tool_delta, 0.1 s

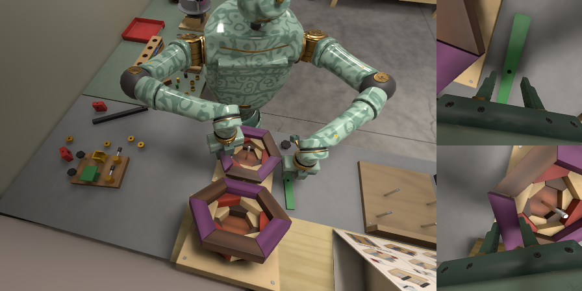R 18 656 344, 0 100 0, 96 0 29, 37. L 268 731 291, 0 100 0, 100 0 -7, 46. Base. Camera 790, -1 87 50, 100 1 0

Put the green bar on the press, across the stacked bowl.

R499502512500500500463 L499500520501500499500 B500500500
